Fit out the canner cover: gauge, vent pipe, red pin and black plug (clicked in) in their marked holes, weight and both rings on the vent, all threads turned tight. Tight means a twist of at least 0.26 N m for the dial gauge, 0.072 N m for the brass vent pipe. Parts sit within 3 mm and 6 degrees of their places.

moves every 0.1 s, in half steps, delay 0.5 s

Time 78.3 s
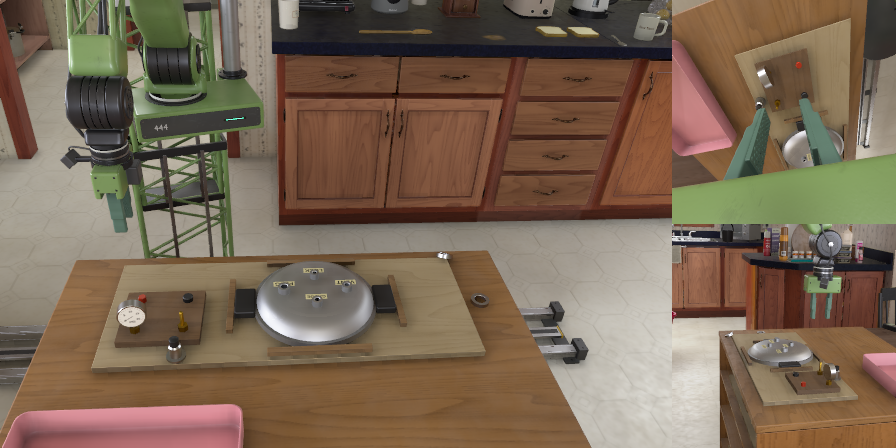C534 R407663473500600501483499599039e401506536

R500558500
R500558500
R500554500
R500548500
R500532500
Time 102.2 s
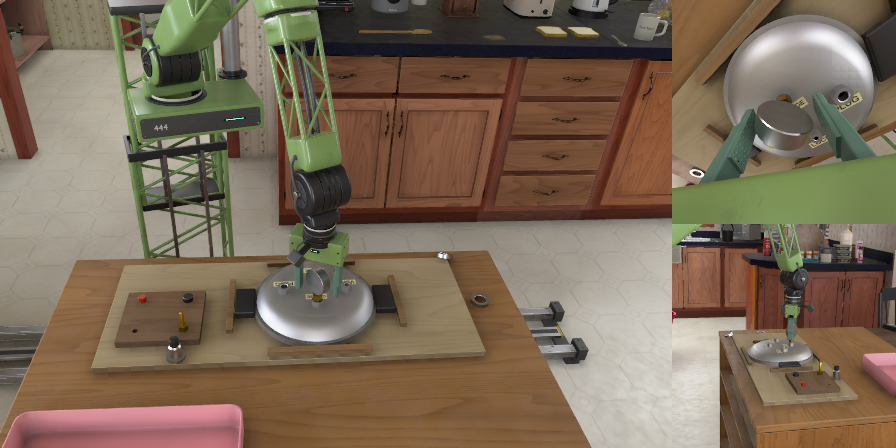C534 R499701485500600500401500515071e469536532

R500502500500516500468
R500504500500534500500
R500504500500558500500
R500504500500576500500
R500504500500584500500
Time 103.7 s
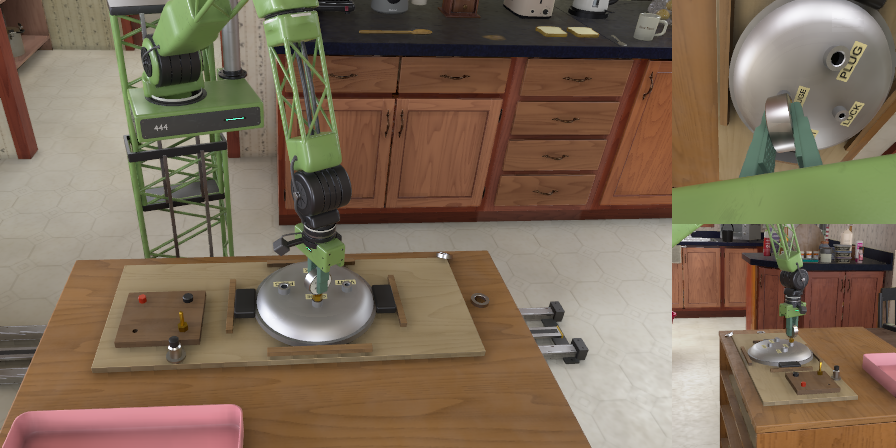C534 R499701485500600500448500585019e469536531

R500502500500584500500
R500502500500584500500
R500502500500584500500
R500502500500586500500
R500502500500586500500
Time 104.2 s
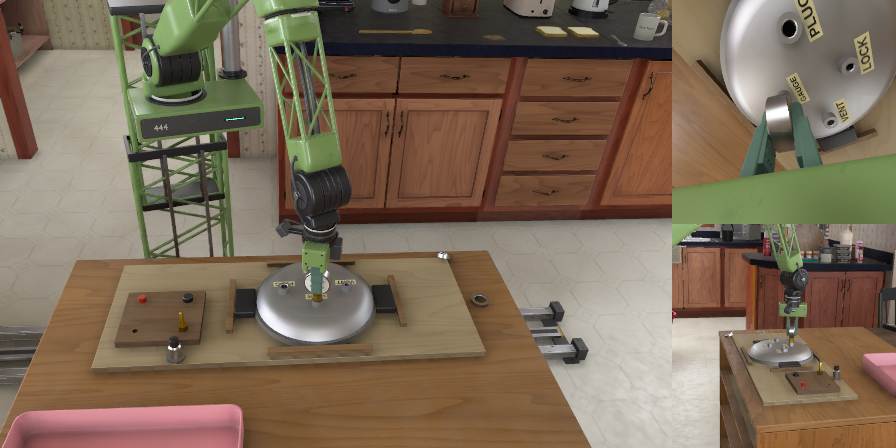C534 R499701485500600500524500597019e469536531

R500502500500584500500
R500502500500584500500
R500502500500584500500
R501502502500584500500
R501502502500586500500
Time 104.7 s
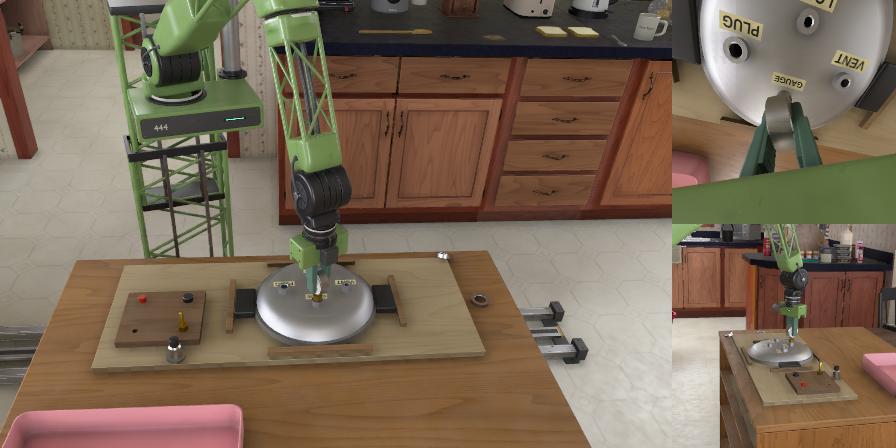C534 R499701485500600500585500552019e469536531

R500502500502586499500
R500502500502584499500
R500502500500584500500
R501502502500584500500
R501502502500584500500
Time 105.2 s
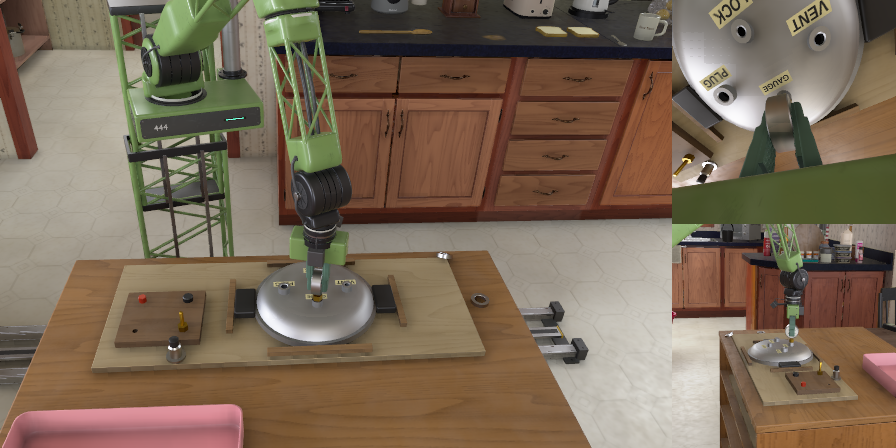C534 R499701485500600500597500477019e469536531

R500502500500586500500
R500502500500586500500
R500502500500584500500
R500502500500584500500
R500502500500584500500
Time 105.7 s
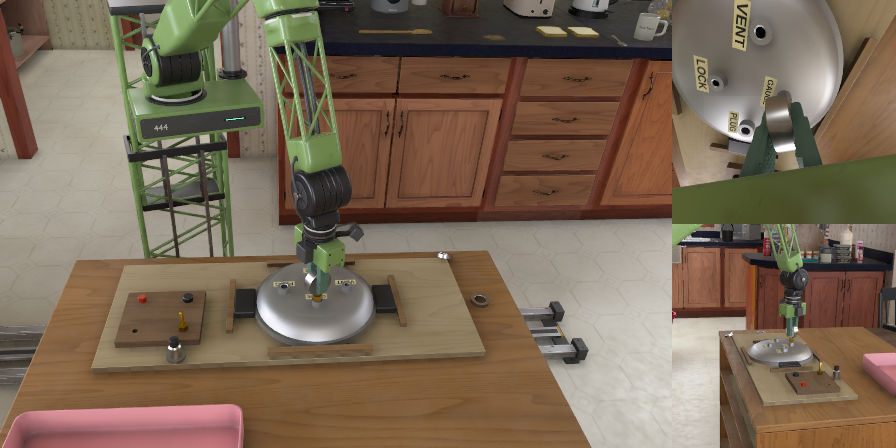C534 R499702485500600500553500415019e469536531

R500502500500584500500
R500502500500582500500
R500502500500568500500
R500502500500548500500
R500502500500526500500
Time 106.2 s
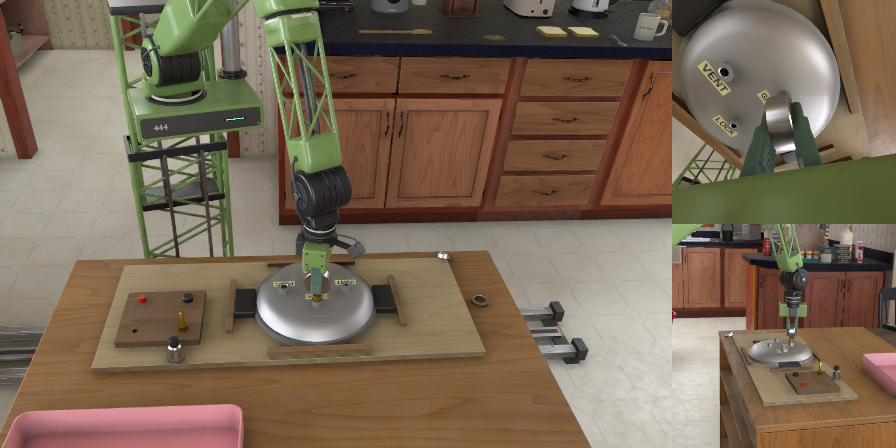C534 R499702485500600500478500402019e469536531

hold
hold
R500500500500498500540
R500500500500494500540
R500500500500482500540
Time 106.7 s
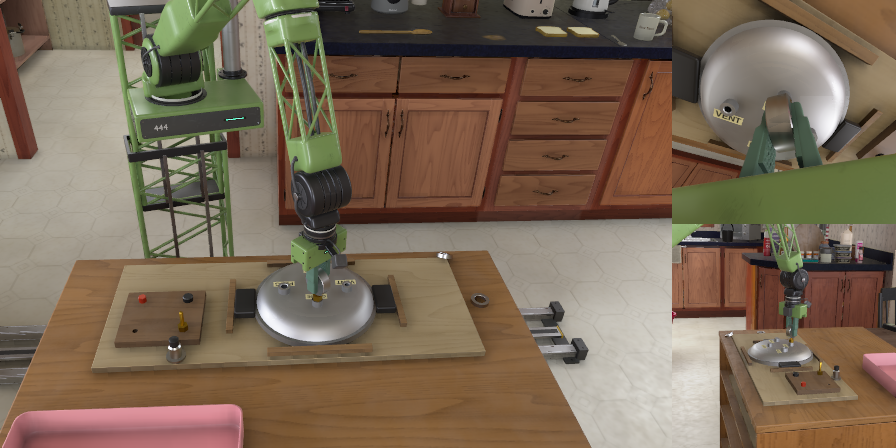C534 R499702485500600500427500432019e469537531

R500500500500466500540
R500498500500444500528
R500498500500428500500
R500500500500420500500
R500502500500418500500
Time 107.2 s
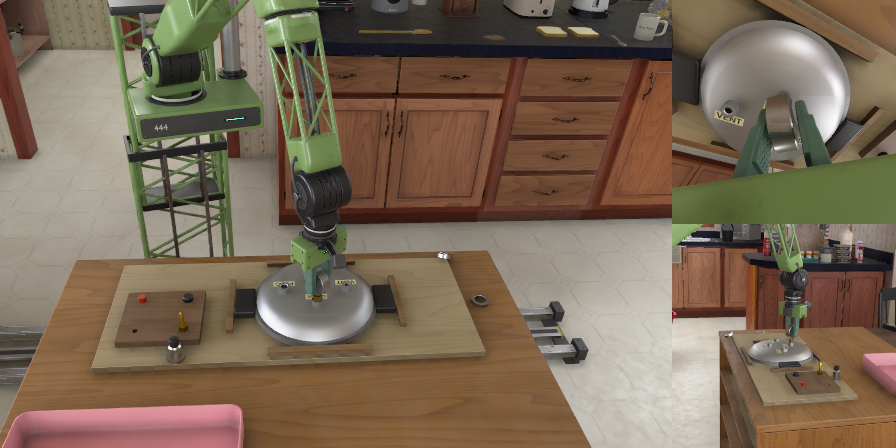C534 R499702485500600500430500428042e469537531

R500500500500418500500
R500500500499418498500
R500500500500418500500
R500500500500418500500
R502500499500418500500
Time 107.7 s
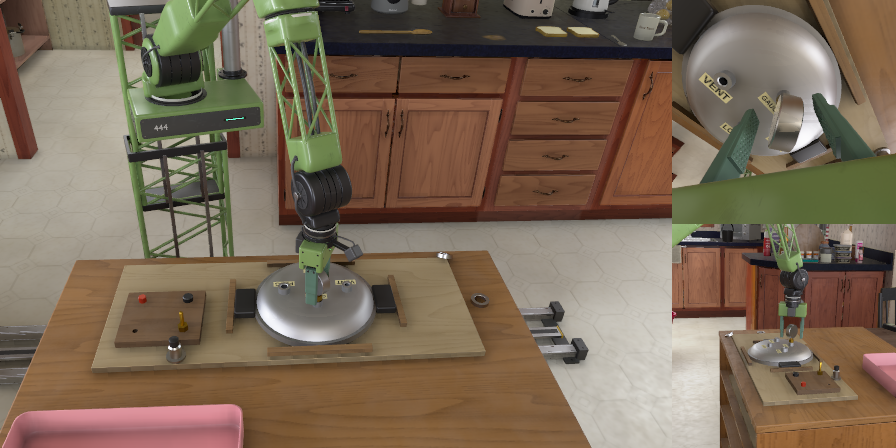C534 R499702485500600500479500402070e469536531

R500500500500418500500
R500500500500418500500
R500500500500418500500
R500500500500418500500
R500500500500418500500
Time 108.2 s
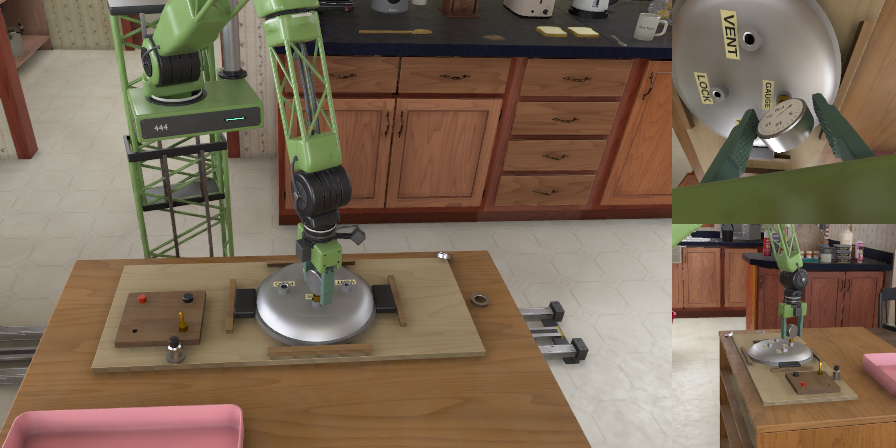C534 R499701486500600500552500415070e469536531

R500500500500418500500
R500500500500418500500
R500500500500418500500
R500500500500418500500
R500500500500418500500
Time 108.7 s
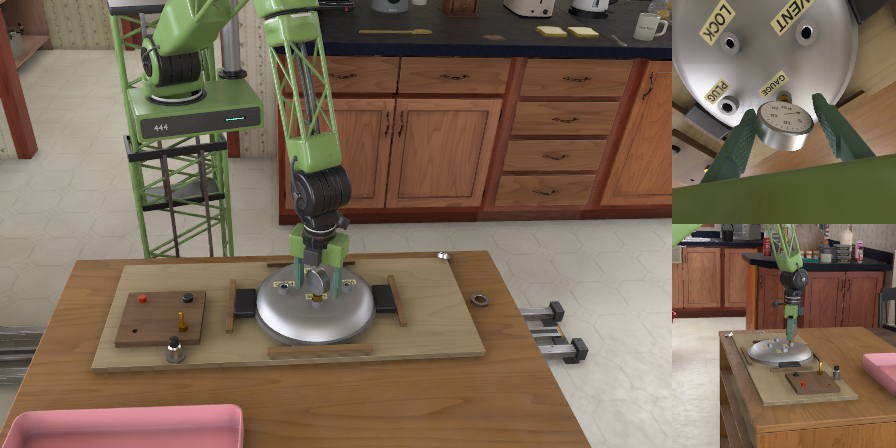C534 R499702485500600500596500474070e469536531

R500500500500418500500
R500500500500418500500
R500500500500418500500
R500500500500416500500
R500500500500416500500
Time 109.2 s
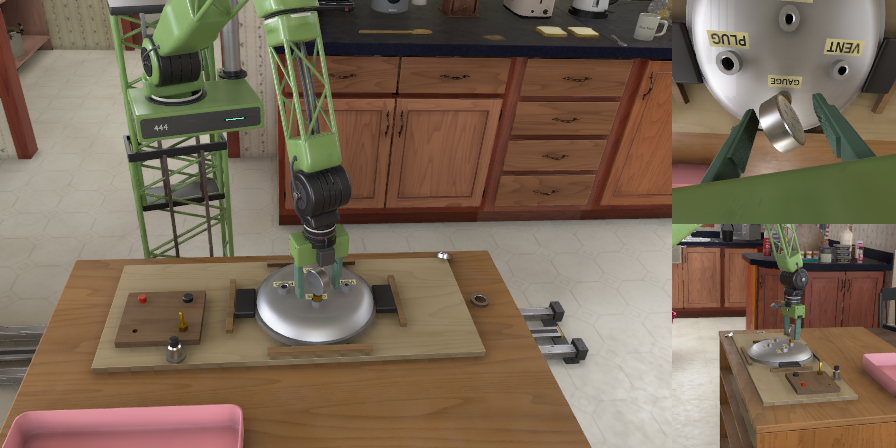C534 R499701486500600500588500547070e469536531

R500500500500418500500
R500500500500418500500
R500500500500418500500
R500500500500418500500
R500500500500418500500
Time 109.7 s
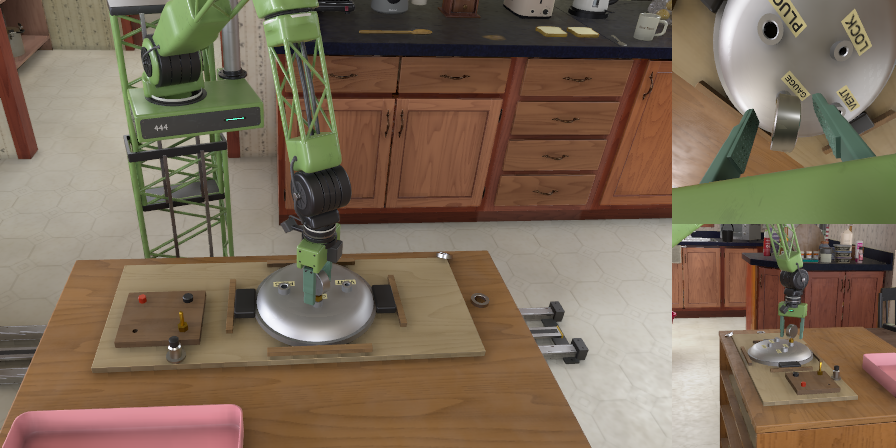C534 R499701486500600500524500597070e469536531

R500500500500418500500
R500500500500418500500
R500500500500418500500
R500500500499418498500
R500500500499418498500
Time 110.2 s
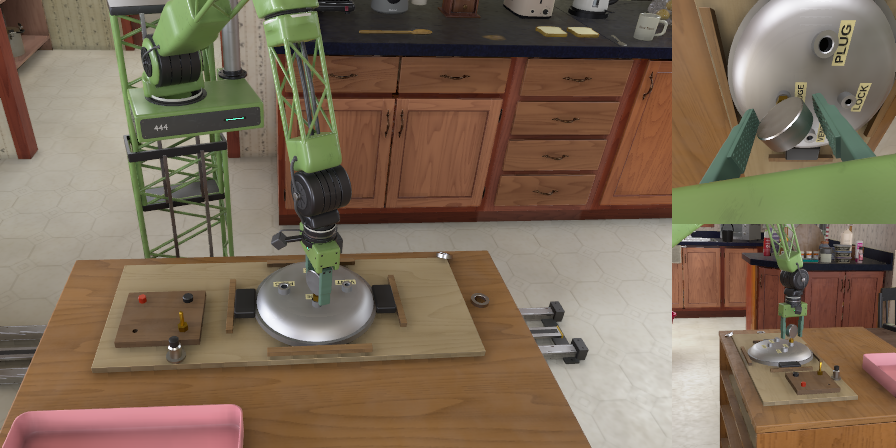C534 R499701485500600501450500587070e469536531

R500500500500418500500
R500500500500422500460
R500500500500436500460
R500500500500454500460
R500500500500474500460
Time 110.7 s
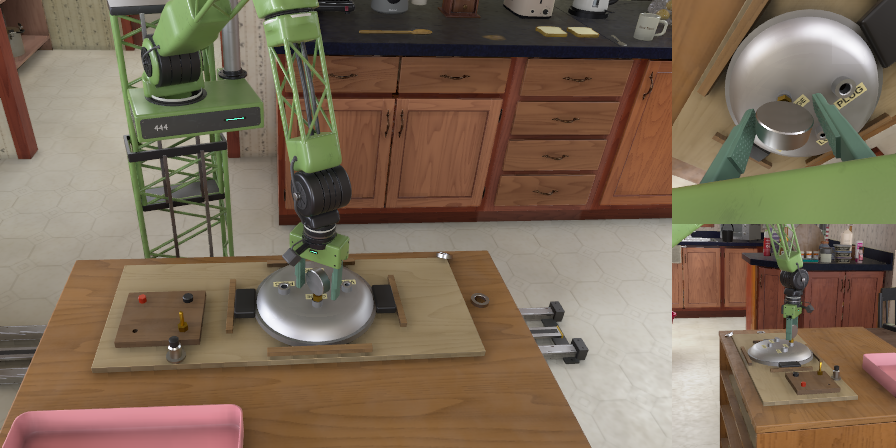C534 R499701485501600500404500529070e469536531

R500500500500494500460
R500502500500516500465
R500504500500534500500
R500504500500554500500
R500504500500570500500
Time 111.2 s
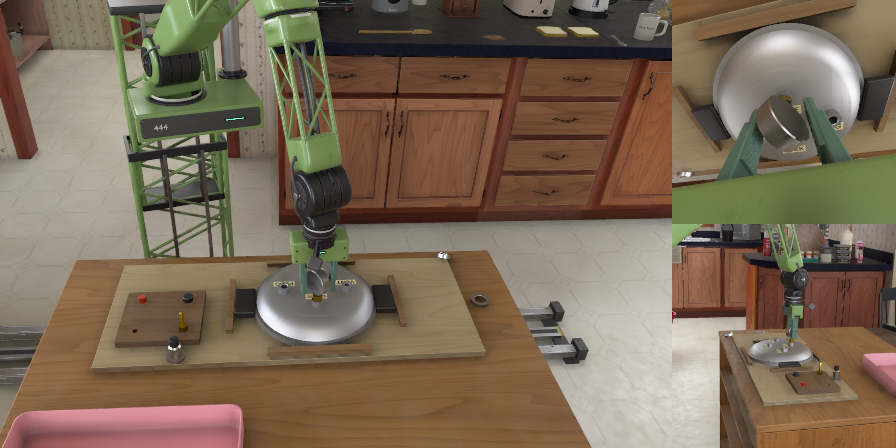C534 R499701485500600501402500479042e469536531

R500504500500578500500
R500504500500580500500
R500504500500580500500
R500504500500580500500
R500504500500580500500
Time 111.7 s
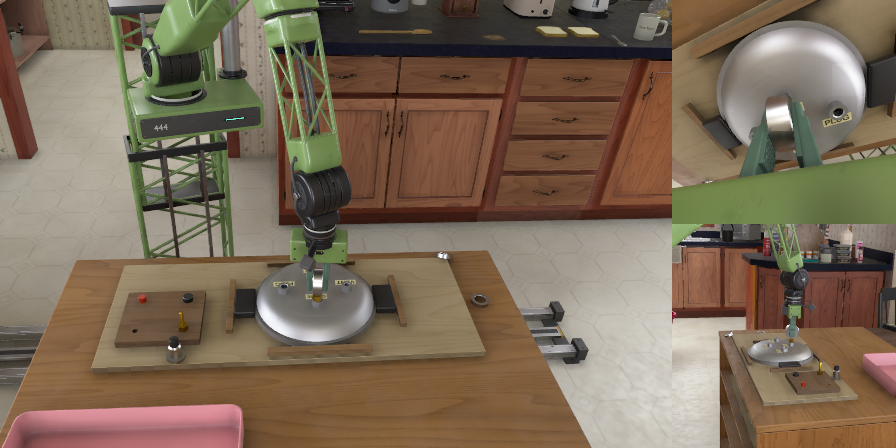C534 R499702486500600501400500507019e469537531

R500502500500578500500
R500502500500578500500
R500502500500580500500
R500502500500580500500
R500502500501578502500
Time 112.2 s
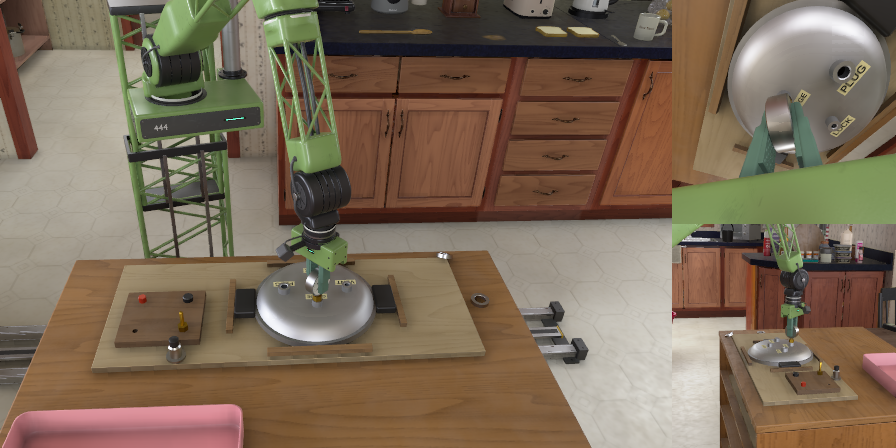C534 R499702485500600500435500576019e469537531

R500502500501578502500
R500502500500578500500
R498502501500576500500
R498502501501576502500
R500502500502578499500
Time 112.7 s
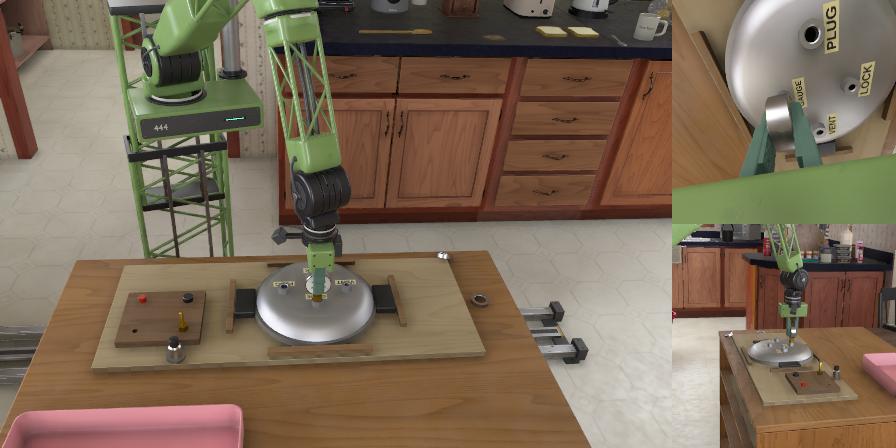C534 R499702485500600500494500600019e469536531

R501502502502578499500
R501502502500578500500
R501502502502574499500
R501502502502562499500
R500502500502546499500
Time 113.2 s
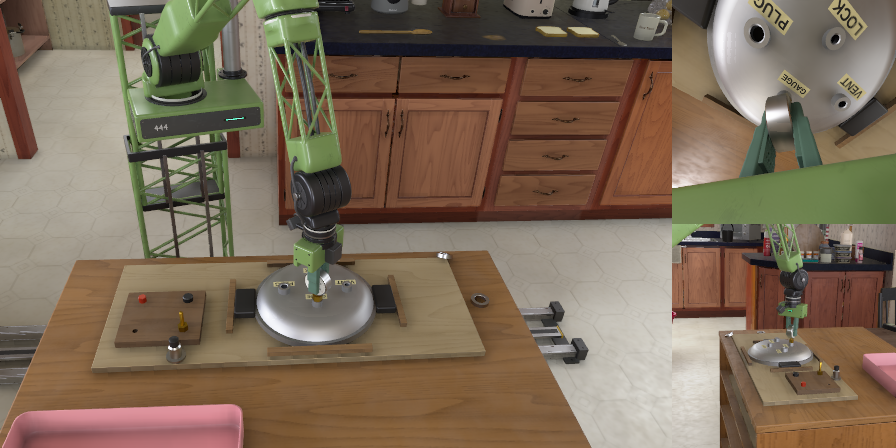C534 R499702485500600500560500580019e469536531

R501502502502526499500
hold
hold
R501502502502526499500
R501502502502554499500
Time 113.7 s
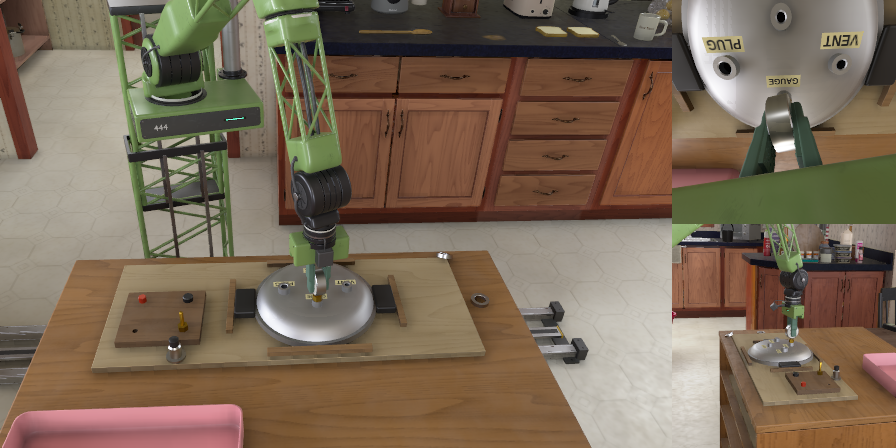C534 R499702485500600500597500525019e469537531

R501502502502566499500
R501502502502562499500
R501502502502540499500
hold
hold
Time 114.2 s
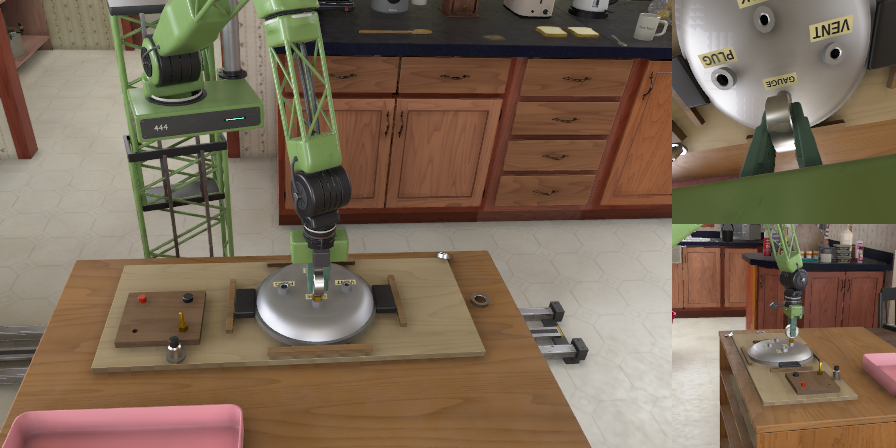C534 R499702485500600500600500502019e469537531

hold
R502502499500512500524
hold
hold
hold
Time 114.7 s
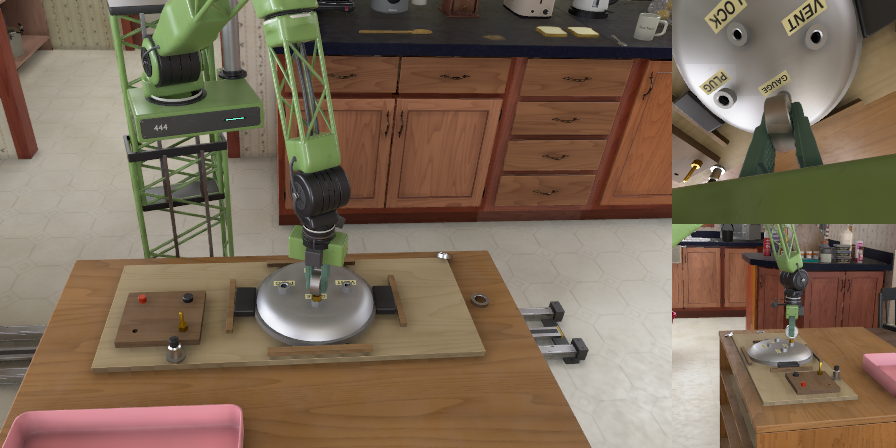C534 R499702485500600500597500478020e469536531

hold
hold
hold
hold
R500488500
R500472500
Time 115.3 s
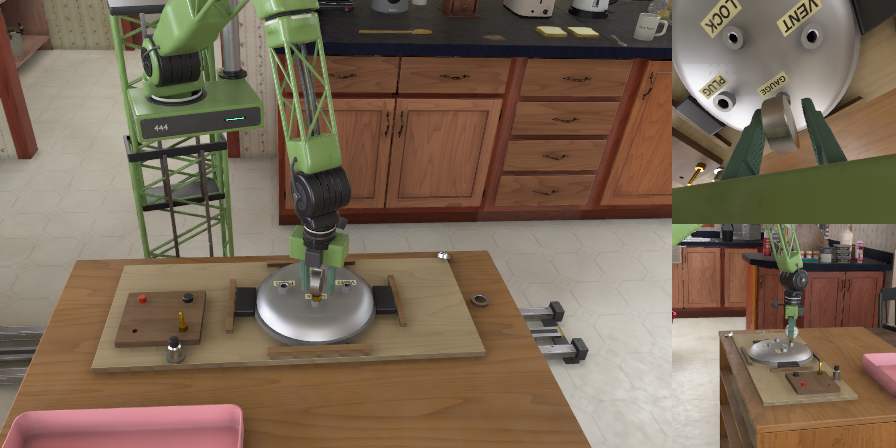C534 R499702486500600500596500473044e469537531

R498440501500498500500
R494416500500494500500
R477416494500482500500
R457438490501468502488
R437470484501454502500
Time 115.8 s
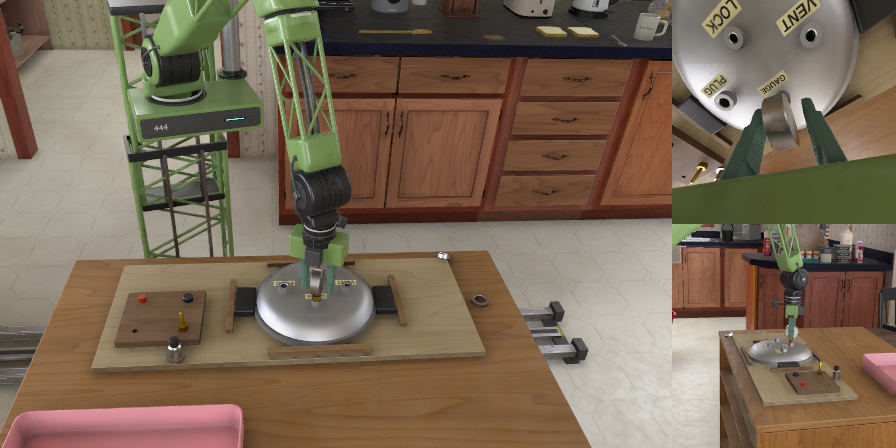C534 R499699485500600500596500472044e468535532

R422488484500442500500
R415498482500436500500
R414500480500436500500
R415502482500436500500
R414506480500436500500
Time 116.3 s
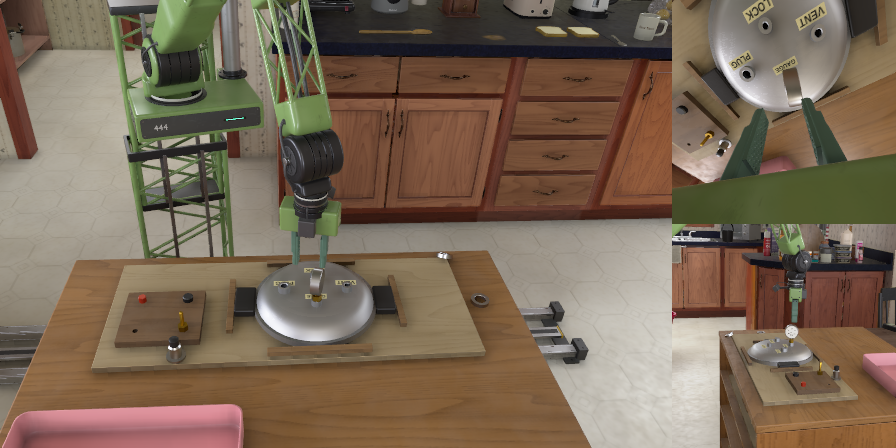C534 R491682483500600500600500495035e459522538

R414520480501436502500
R415532482501434502500
R417544481500434500500
R414550480500436500500
R415554482500436500500
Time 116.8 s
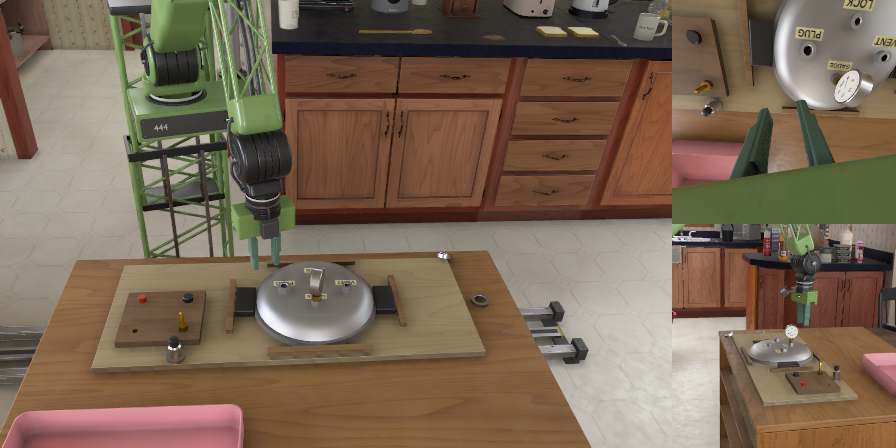C534 R468682478501600500586499551032e444520532

R417552481500436500500
R422546484498440501500
R431538485498448501500
R455524491500466500500
R477512494501484502500
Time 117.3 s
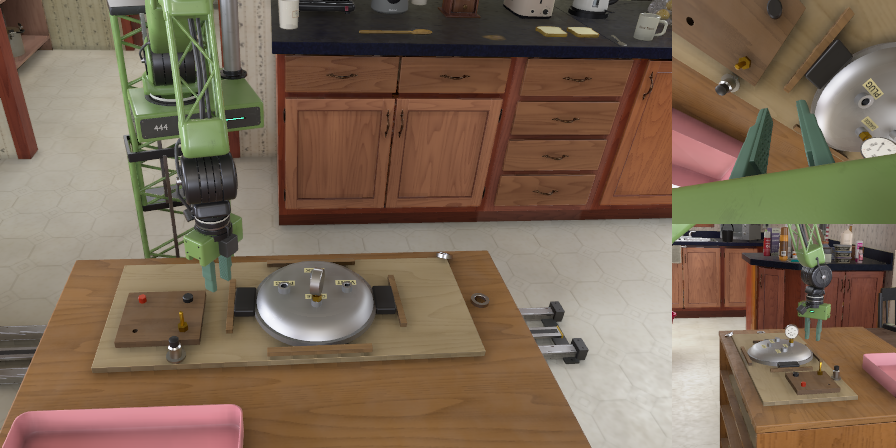C534 R446694473501600501542499591032e431527521

R495504497501494502500
hold
hold
hold
R498504501
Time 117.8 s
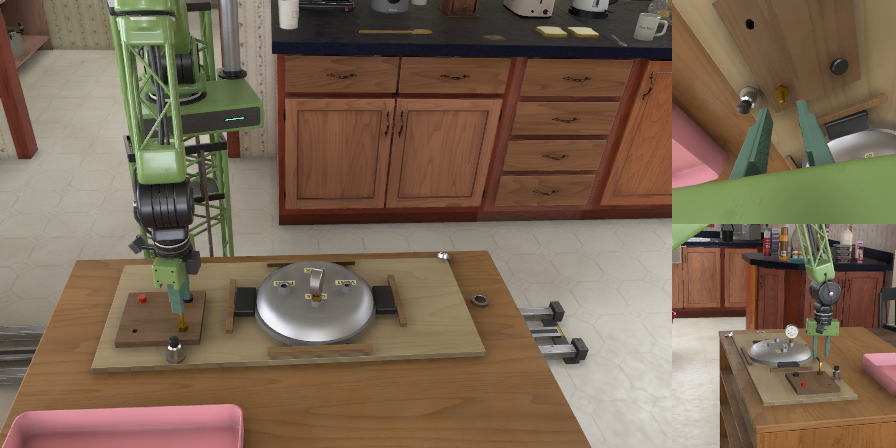C534 R431702470501600501506499600032e421532514

R498514501
R498532501498502501500
R500546500
R500556500
R500556500
R500542500
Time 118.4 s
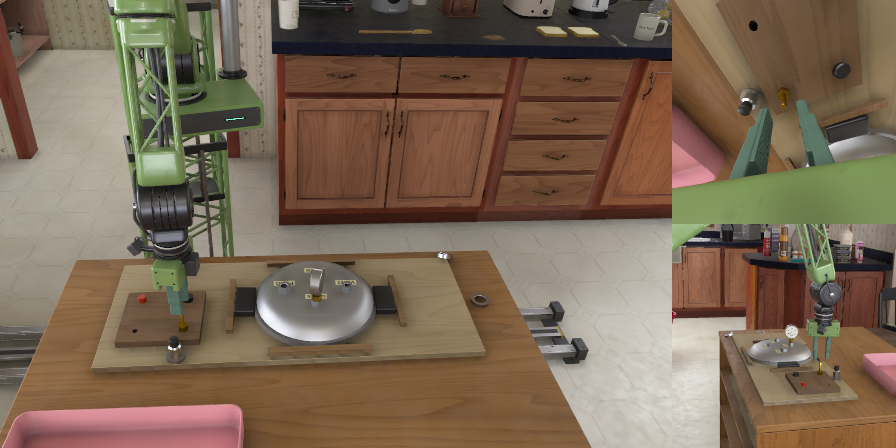C534 R431703470500600501505499600032e421533514

R500526500
hold
R500504500
R500500500500500500469
hold
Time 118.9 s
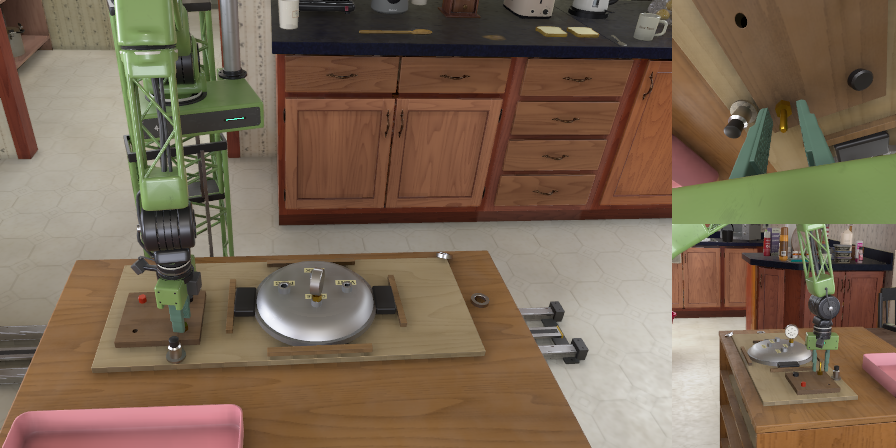C534 R431716470500600500505500600032e423542508

hold
hold
hold
hold
hold
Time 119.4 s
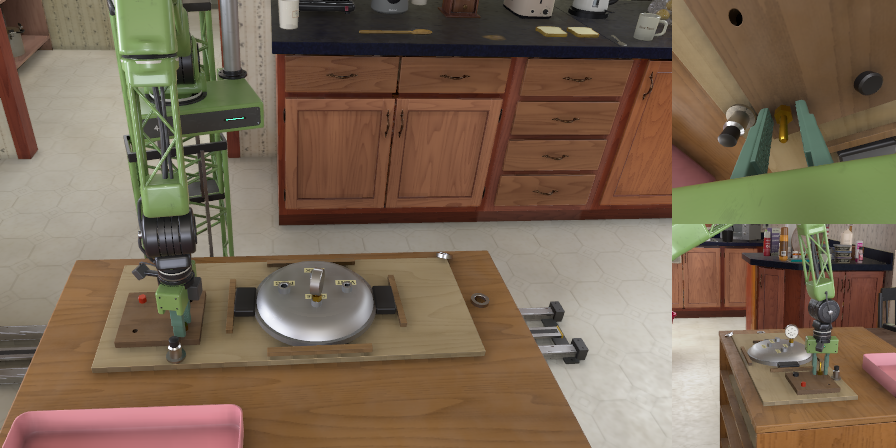C534 R431718470500600500505500600026e423545506

hold
R500494500
R501484502500498500500
R509464503500492500500
R523446508500482500500
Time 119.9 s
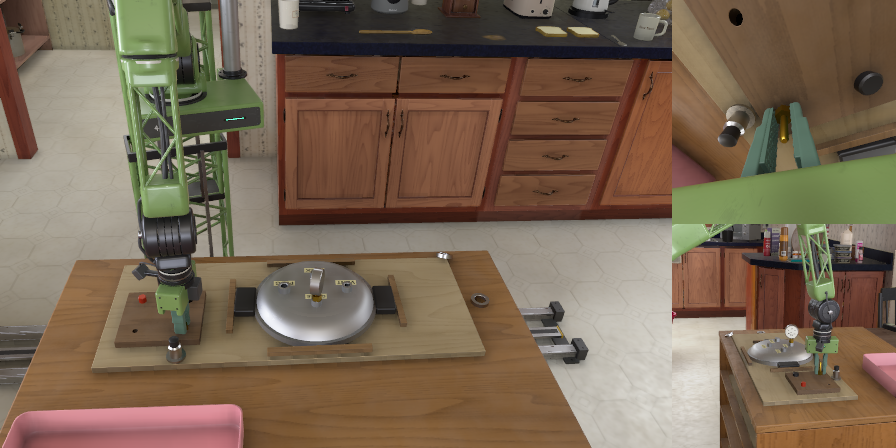C534 R431718470500600500505500600017e423545506

R553434517500462500500
R581432526502444499500
R599432531500432500500
R602430534500426500500
R603430536500424500500
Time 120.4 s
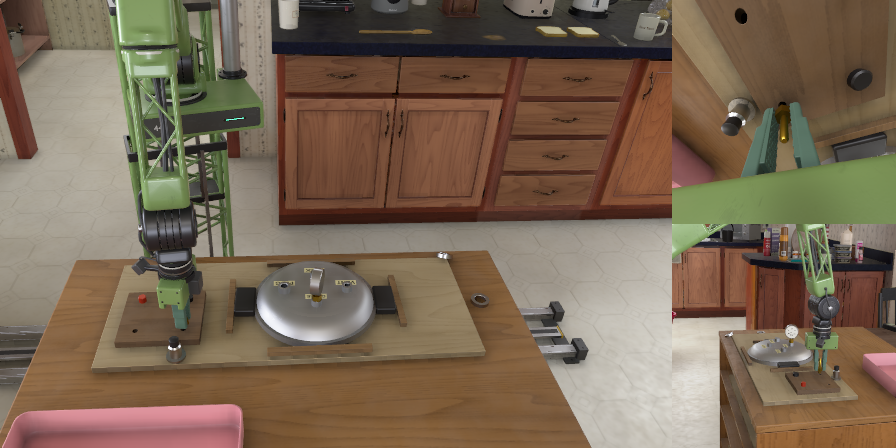C534 R433711470500600500499500600017e424539510

R605432535502424499500
R605438535502424499500
R604444533500424500500
R604462533499426498500
R605482535501426498500
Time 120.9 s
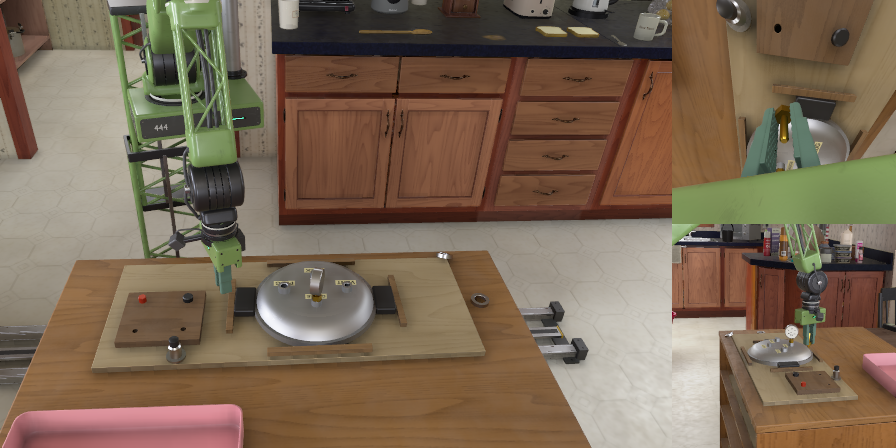C534 R455695478500600500447500585017e436528522

R605496535502424499500
R604502533500424500500
R605510535500426500500
R600522532499428498500
R581546526499440498500
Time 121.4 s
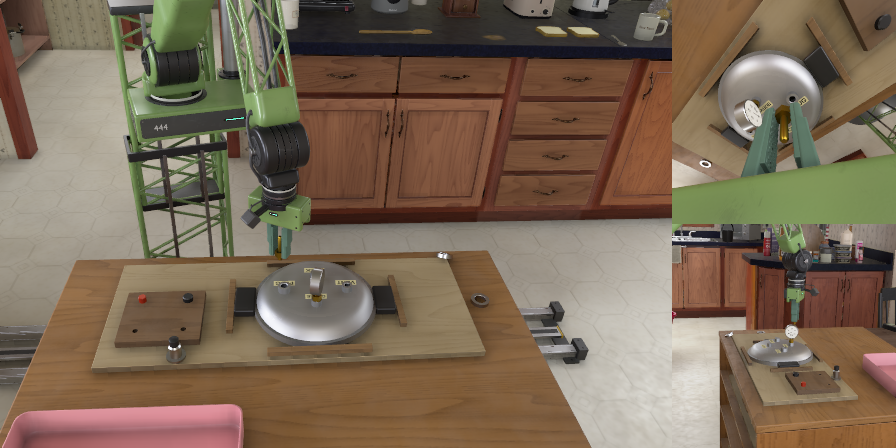C534 R482681487500600500405500531017e452518538

R558568520500458500500
R532578509500478500500
R511572503
R498544501
R498522501
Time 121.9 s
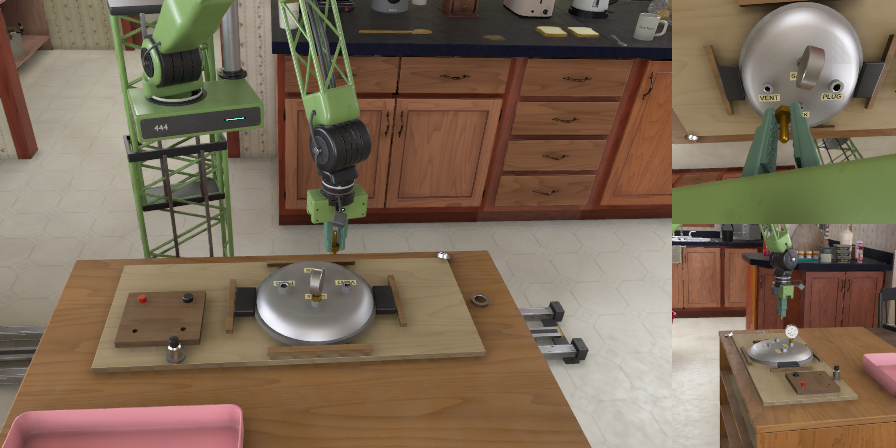C534 R509684496500600500407500464017e470522545

R500506500500500500500
hold
hold
hold
R500502500
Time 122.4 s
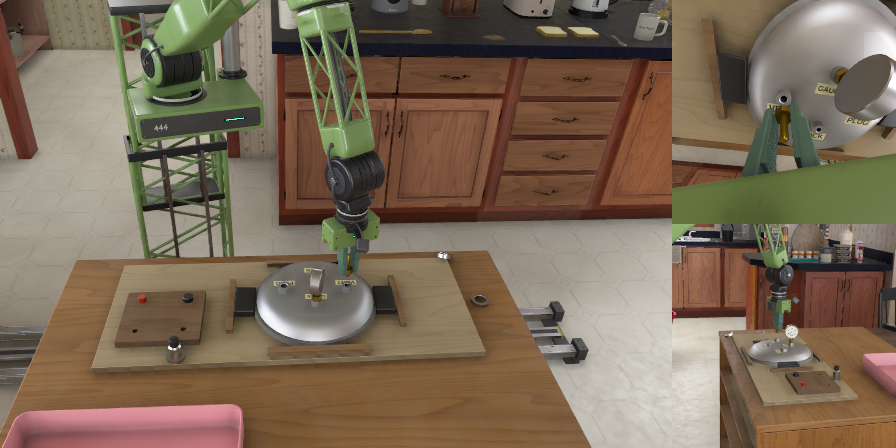C534 R515700498500600500413500451017e480535541

R499508498
R499516498
R500522500
R500524500
R500522500
R500518500
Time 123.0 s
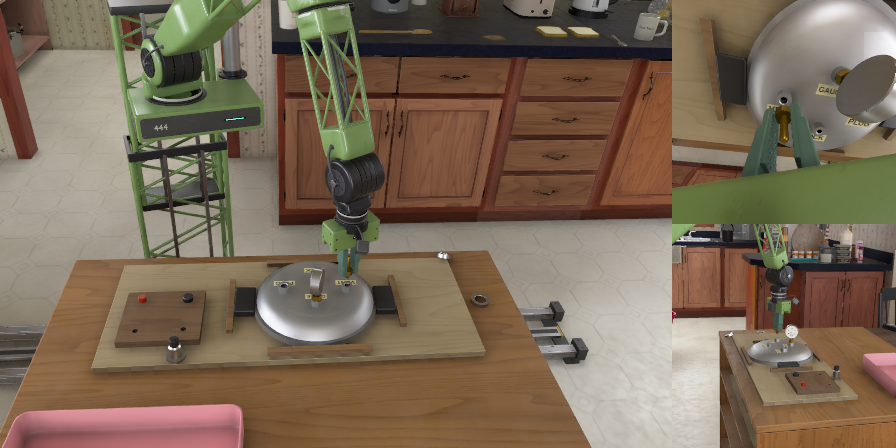C534 R515701498500600500413500451017e481536541

R500514500
hold
hold
R500506500500516500500
R500504500500536500500
